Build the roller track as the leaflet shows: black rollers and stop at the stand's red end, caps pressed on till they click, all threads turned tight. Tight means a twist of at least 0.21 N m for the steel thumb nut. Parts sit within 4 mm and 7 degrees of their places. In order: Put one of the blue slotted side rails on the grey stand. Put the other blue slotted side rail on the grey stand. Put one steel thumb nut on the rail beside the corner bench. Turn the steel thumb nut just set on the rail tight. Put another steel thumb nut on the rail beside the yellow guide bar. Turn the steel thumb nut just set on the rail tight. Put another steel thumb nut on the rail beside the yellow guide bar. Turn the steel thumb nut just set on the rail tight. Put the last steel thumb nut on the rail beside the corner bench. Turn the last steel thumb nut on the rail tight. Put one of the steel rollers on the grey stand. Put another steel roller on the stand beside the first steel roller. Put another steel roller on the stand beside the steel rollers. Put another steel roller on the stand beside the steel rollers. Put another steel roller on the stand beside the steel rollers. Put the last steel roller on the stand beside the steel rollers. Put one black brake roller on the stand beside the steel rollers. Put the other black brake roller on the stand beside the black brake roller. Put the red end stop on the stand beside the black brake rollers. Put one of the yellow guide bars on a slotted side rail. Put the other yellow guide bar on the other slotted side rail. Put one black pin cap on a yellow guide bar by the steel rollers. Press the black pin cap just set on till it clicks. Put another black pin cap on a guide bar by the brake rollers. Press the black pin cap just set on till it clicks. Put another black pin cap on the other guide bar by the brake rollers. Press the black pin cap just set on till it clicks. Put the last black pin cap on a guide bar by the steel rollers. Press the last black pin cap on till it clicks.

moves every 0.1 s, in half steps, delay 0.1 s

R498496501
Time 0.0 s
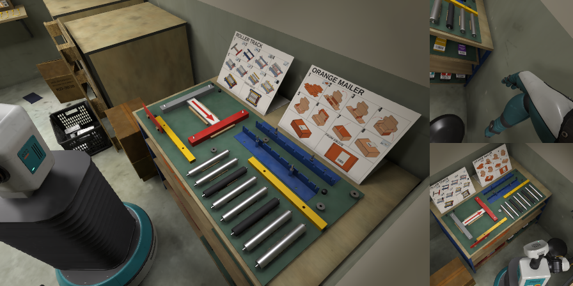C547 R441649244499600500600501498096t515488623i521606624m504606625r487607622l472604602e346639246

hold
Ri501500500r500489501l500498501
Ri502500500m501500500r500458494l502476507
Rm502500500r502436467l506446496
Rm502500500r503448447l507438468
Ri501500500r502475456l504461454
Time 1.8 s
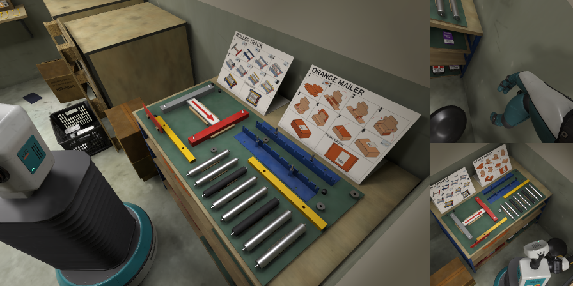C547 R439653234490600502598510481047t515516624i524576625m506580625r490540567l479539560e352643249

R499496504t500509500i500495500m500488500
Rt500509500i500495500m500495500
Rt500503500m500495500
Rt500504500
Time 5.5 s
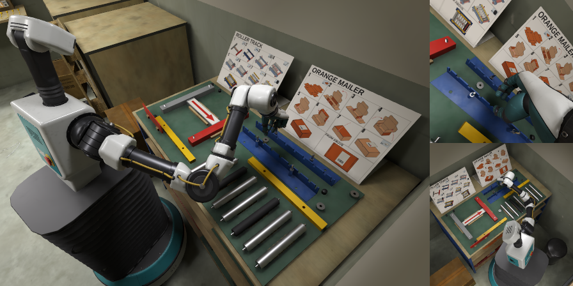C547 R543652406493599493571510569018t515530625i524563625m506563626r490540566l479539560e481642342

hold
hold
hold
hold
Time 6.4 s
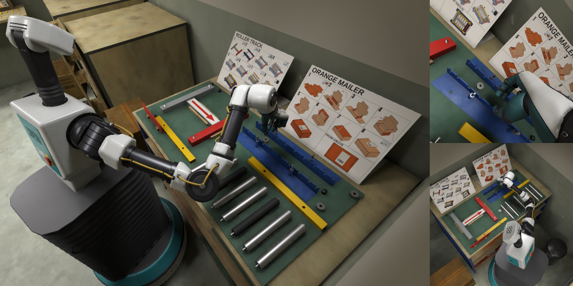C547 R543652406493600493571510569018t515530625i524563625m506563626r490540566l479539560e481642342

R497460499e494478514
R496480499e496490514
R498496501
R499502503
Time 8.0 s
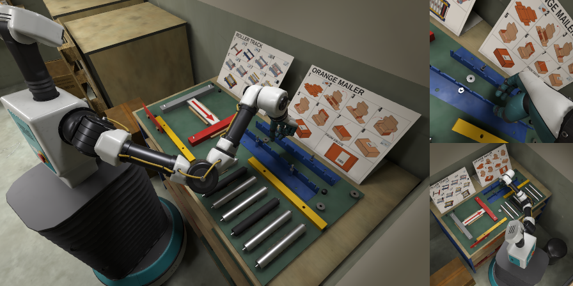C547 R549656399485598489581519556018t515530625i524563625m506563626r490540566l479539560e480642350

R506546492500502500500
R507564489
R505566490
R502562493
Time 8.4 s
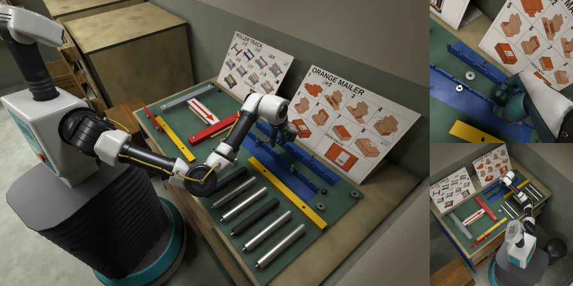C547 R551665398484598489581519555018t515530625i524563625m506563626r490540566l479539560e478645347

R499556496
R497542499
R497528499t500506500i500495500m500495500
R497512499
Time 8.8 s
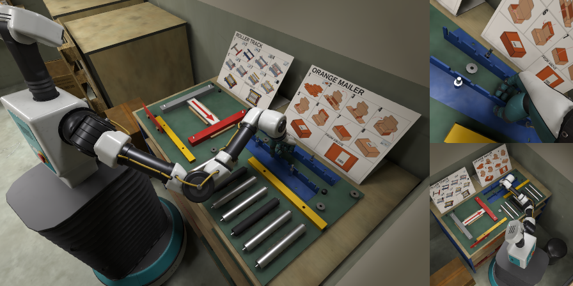C547 R551678397484598489581519555018t515530625i524563625m506563626r490540566l479539560e476648344

R496504499t500506500i500495500m500494500
Rt500505500i500495500m500494500
Rt500505500i500495500m500499500
Rt500505500i500494500
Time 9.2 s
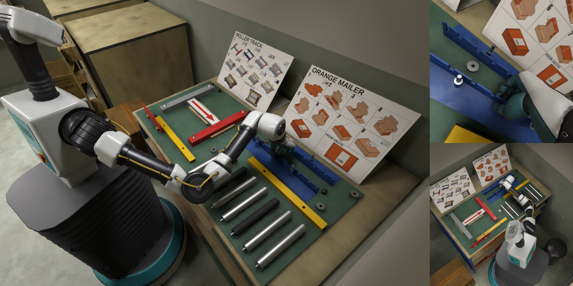C547 R551680397485598489581519555006t515537625i524558626m506558626r490540566l479539560e475649344

Rt500505500i500497500
Rt501509497i499495498m500494498r500500499l500500499
Rt502519492i497491496m500489496r500500497l500500498
Rt503526487i497487493m499486493l500500497
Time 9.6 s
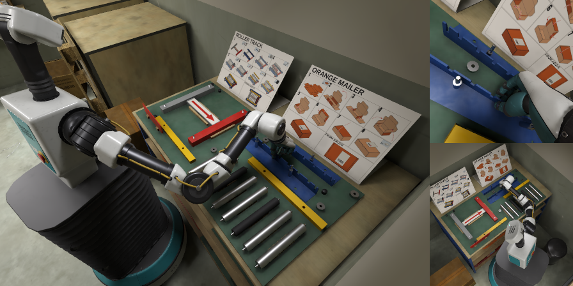C547 R551680397485598489581519555002t515539625i524555626m506556625r490540566l479539559e475649344

R498496501t503525488i497488494m499489494r500500497
Rt503526488i497487495m499488494r500500497l501501497
R497490499r500500497
R497466499r500500497l501501498
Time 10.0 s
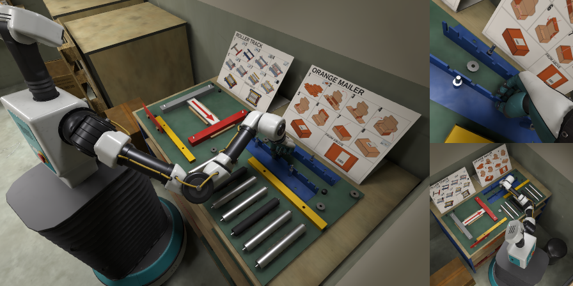C547 R551680397485598489581519555000t515540624i523554625m506554625r490540562l479539556e475649344

R496436499r500500497l500500498
R480408511499502498500
R461402521500506500500r500501497l500500498
R436422537500510500500
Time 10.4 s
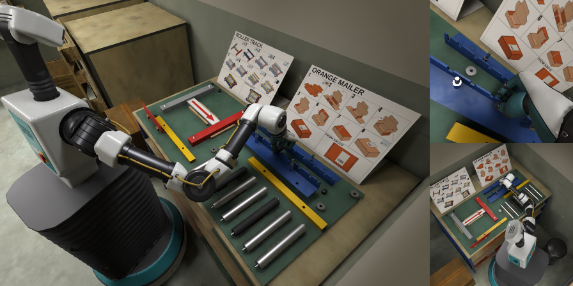C547 R550670398485598489582519555000t515540624i523554626m506554625r490540559l479540553e477646344

R417450550498512501500
R416470552499514503500r500501499l500501499
R428474544501512502500
R456482527501508502500
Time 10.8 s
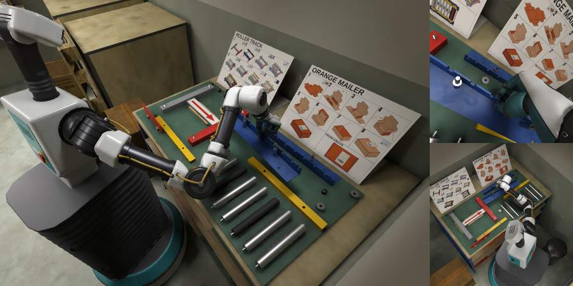C547 R535658408484598490586519548000t515540624i523554626m506554625r490541557l479540552e477648348

R482490510r499501499l500501499
hold
hold
hold
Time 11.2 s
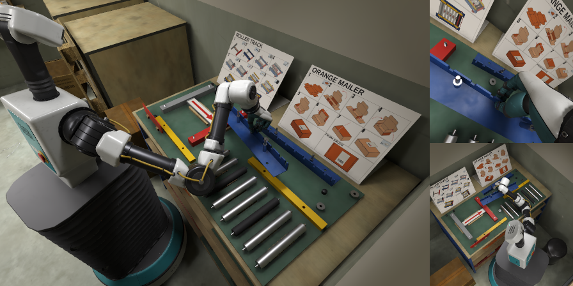C547 R530657411483598491588519544000t515540624i523554626m506554625r490542556l478542551e476651352

B499505501
B497515504
B495527507
B494537509
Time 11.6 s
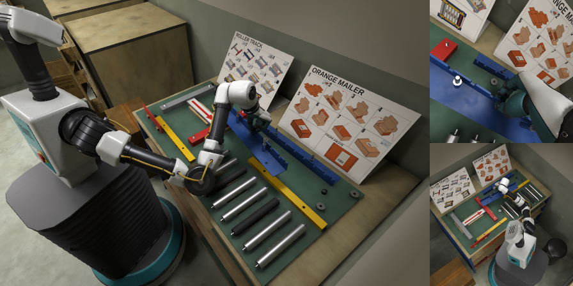C547 R528658413483598491587519545000t515540624i523554626m506554625r490542556l478542551e474651354

B492547511
B491553513
B490559515
B489562515
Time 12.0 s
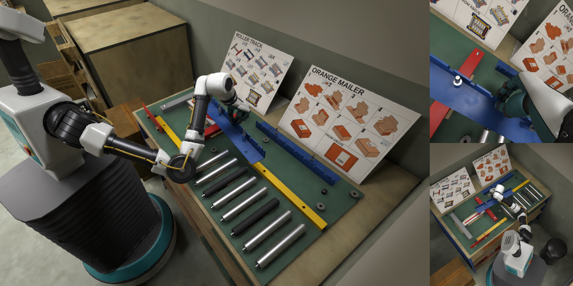C547 R508657428483598491586519548000t515540624i523554626m506554625r490542556l478542551e457651367

B488564515
B489562515
B490560515
B490556514
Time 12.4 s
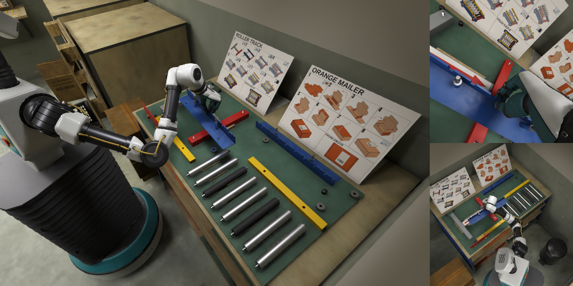C547 R480656446484598490583519552000t515540624i523554626m506554625r490542556l478542551e432651383

B491548512
R497494496 B493539510
B495529507
B497518505
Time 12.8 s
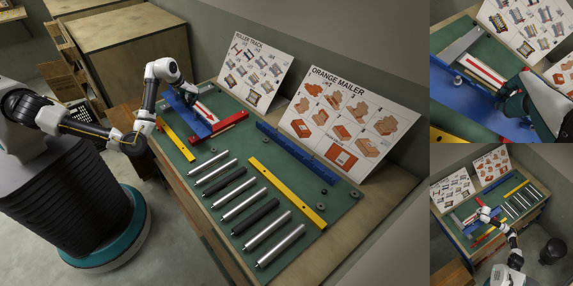C547 R457657460485598489581519555000t515540624i523554626m506554625r490542556l478542551e412651394

B499508502
hold
hold
hold
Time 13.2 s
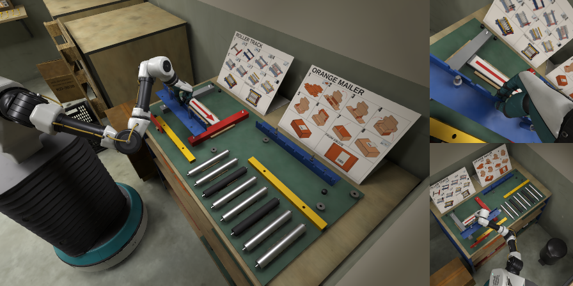C547 R453657463484598489581519556000t515540624i523554626m506554625r490542556l478542551e407651397

hold
R492508499500500502500
R493526497501500504500
R495536497
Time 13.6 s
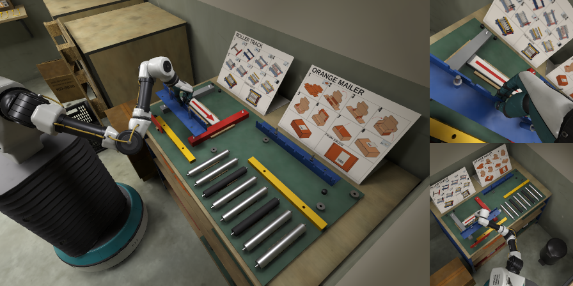C547 R452658463484598489581519556000t515540624i523554626m506554625r490542556l478542551e407651396

R497530496
R498516498
hold
hold
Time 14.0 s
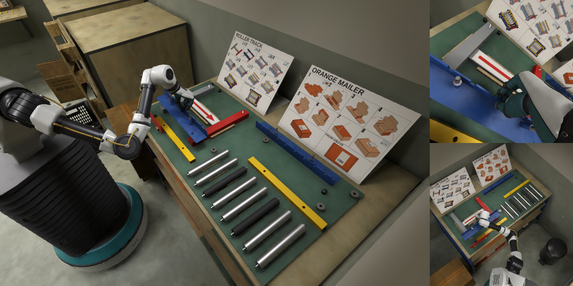C547 R452666462483598489581520556000t515540624i523554626m506554625r490542556l478542551e406653392

hold
R500500500500498500500
R502504500
R502506500
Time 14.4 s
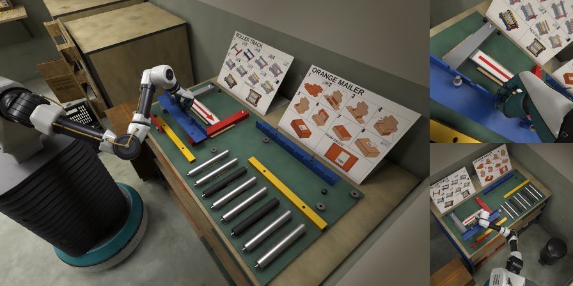C547 R452666462483598489580520556000t515540624i523554626m506554625r490542556l478542551e406653392

R500502500
R498500498
R496498499
R496498499
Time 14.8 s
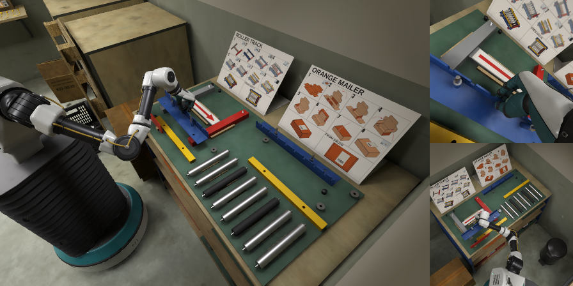C547 R453668463483598489580520556000t515540624i523554626m506554625r490542556l478542551e406654392

R496498499
R495498497
R497498496
R498496498
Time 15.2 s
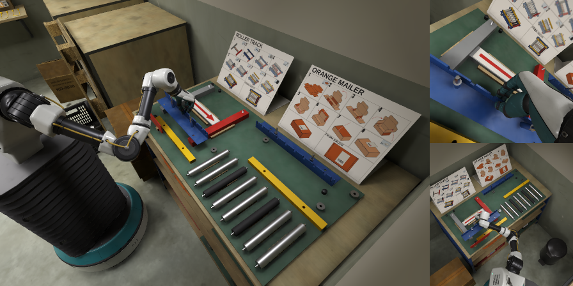C547 R453669462483598489580520556000t515540624i523554626m506554625r490542556l478542551e405654391

hold
hold
hold
R498498498
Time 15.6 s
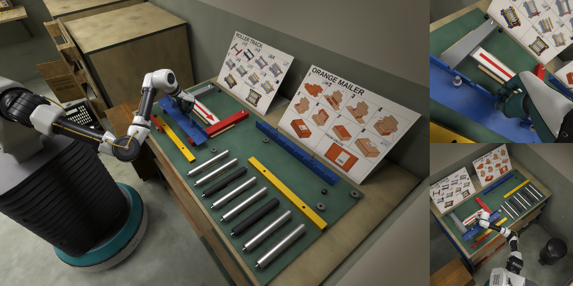C547 R453670462483598489580520556000t515540624i523554626m506554625r490542556l478542551e405654391

R498502498
R498504498
R498504500
R498502500
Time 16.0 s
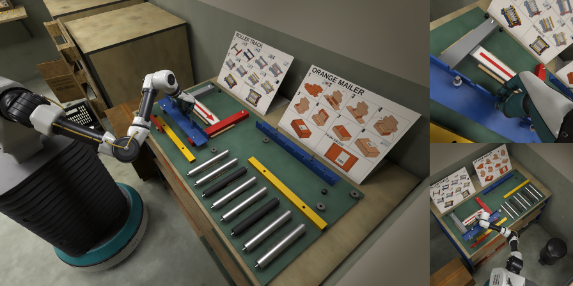C547 R453671462483598489580520556000t515540624i523554626m506554625r490542556l478542551e405654390

R498500498
hold
Rt502526488i498488495m499489495r500501500
hold
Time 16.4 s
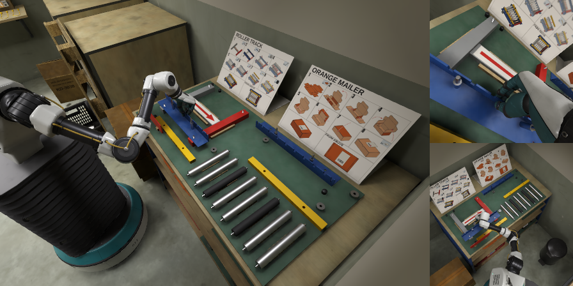C547 R453672462483598489580520556000t515540624i523554626m506554625r490542556l478542551e405655390

hold
R496498501t501514495i499494498m499494498
Rt500501500i499500500m499500500r500499500
Rt500498500i500502500m500502500
Rt500496500i499504500m500504500
R498498498t500494500i500508500m500507500r500499502l500499501
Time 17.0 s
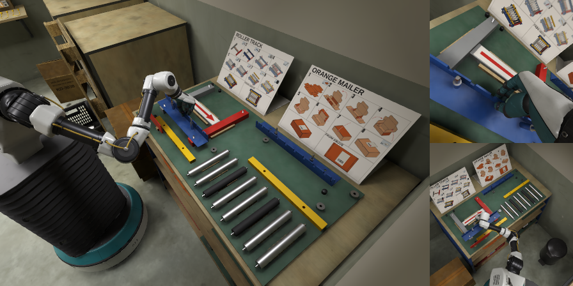C547 R453672462483598489580520556002t515538625i523555626m506554625r490542556l478542551e404655391

Rt500494499i500507500l501498505
Rt500497500i500504500r500499506l500499504
Rr500499504l501498504
R498478500i500499500l501499504
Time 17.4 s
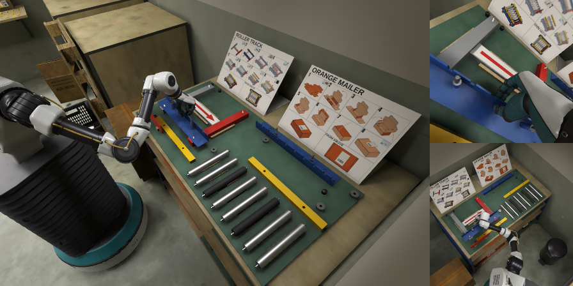C547 R453673462483598489580520556015t515532624i523562626m506561625r490541559l478540554e404655390

R503450504r500500502l501499504
R514430501501500496500t500498500i501501500m500502500r500500502
R534424496504500491500r500500502
R559440487508500486500r500500502l500500501
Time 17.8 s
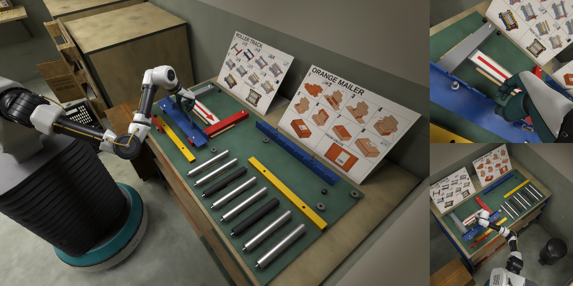C547 R454664463484598490580519556015t515532625i523561626m506562625r490540563l479539558e406653394

R584468481513500481500r500500502
R598490478514500479500r500500502
R604496477516502477500
R604496479516502477500
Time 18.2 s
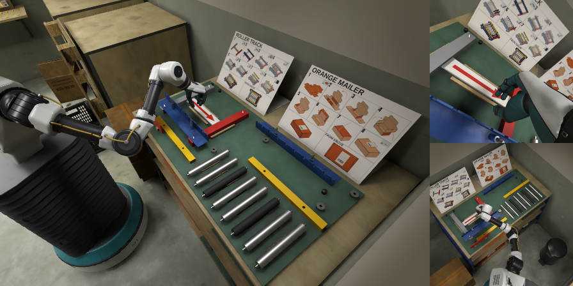C547 R472657459495600497582505557018t514530625i524563626m506563625r490540565l478539559e410645391

R604496477516500475500
R606496477516500475500
R604496477516502475500
R598498480516502477500
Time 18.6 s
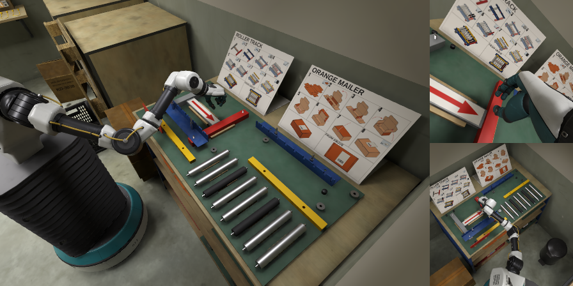C547 R495657455512599509581485557018t514530625i524563626m506563625r490540566l478539559e411643390

R586498482514500477500
R561496487509500484500
R528498495504502491500
hold
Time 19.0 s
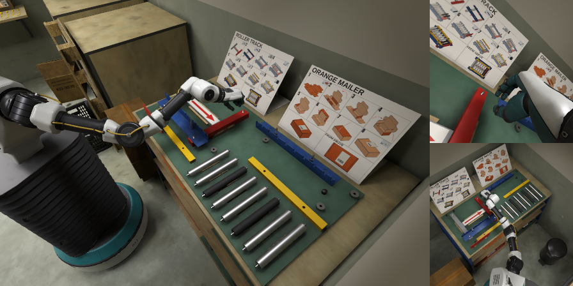C547 R514657451525595518578469554018t514530625i524563626m506563625r490540566l478539559e413641398

R496496499500500498500
hold
R496496499
B500498500
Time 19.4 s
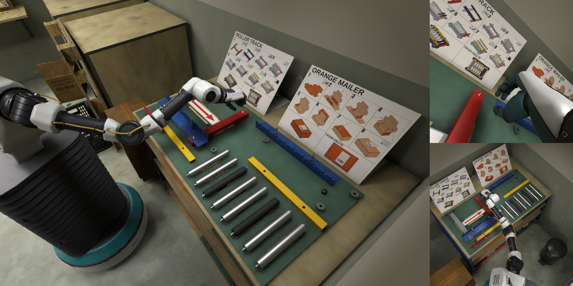C547 R516657451527595518578468554018t514530625i524563626m506563625r490540566l478539559e413641399

B499494500
B497488500
B495481500
B494475500
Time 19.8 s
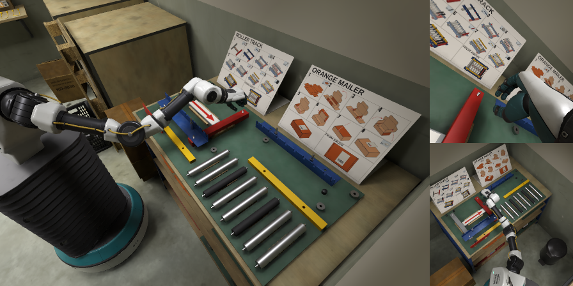C547 R517657450527595518578468554018t514530625i524563626m506563625r490540566l478539559e415641397

B492470500
B491466500
B490462500
B490458499
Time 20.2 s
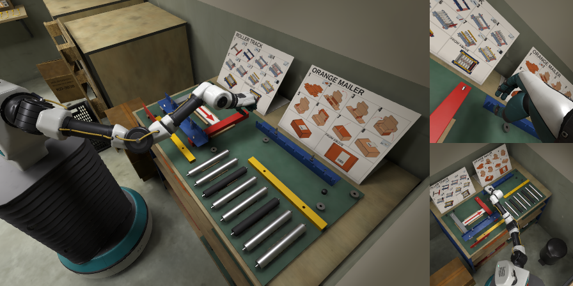C547 R527657441527595518578468554018t514530625i524563626m506563625r490540566l478539559e424641389

B489456499
B489455500
B489455500
B489455500
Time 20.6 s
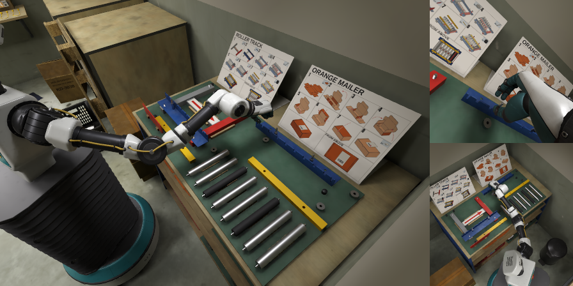C547 R542657427527595518578468553018t514530625i524563626m506563625r490540566l478539559e439641375

B489458500
B490461499
B491463499
B492467500
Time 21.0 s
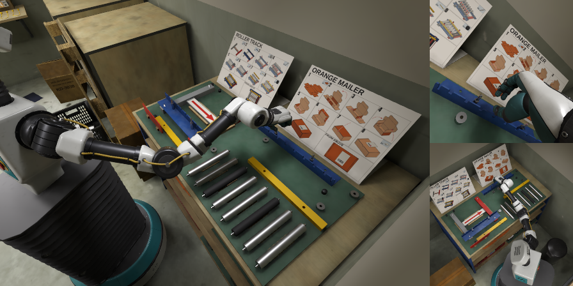C547 R556657414527595518578468553018t514530625i524563626m506563625r490540566l478539559e453641362

B493472500
B495478500
B497485500
B498491500
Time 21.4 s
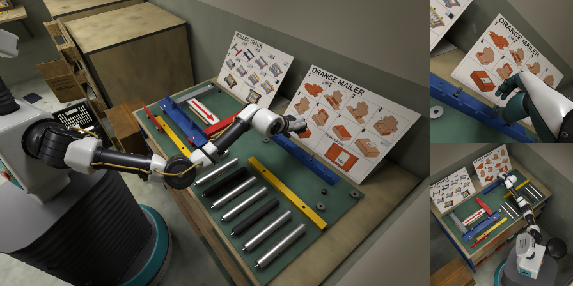C547 R566657405527595518578468553018t514530625i524563626m506563625r490540566l478539559e463641353

hold
hold
R496500499
R496520499
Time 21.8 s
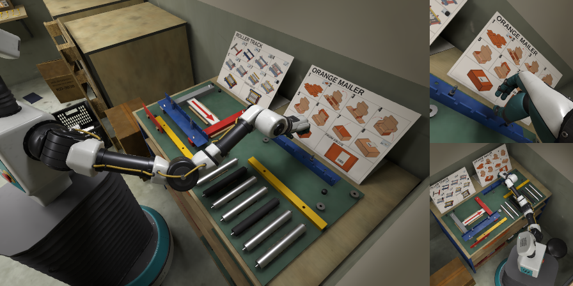C547 R567657404527595518578468553018t514530625i524563626m506563625r490540566l478539559e464641352

R496544501
R494560501
R492564503
R494562501
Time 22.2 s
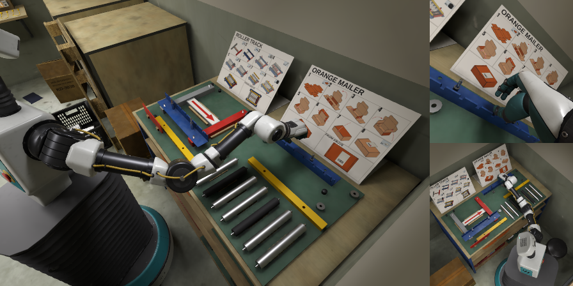C547 R567665405527595518578468553018t514530625i524563626m506563625r490540566l478539559e463644351

R496554499
R496538499
R496524499t501506500i500494500m500495500
R496510499
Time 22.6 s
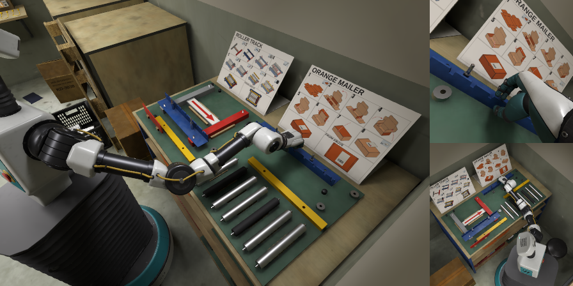C547 R567678405527595518578468553018t514530625i524563626m506563625r490540566l478539559e461648352

R496504499t500506500i500493500m500495500
Rt500506500i499493500m500494500
Rt500505500i499493500m500495500
Rt500506500i499498499m500494500
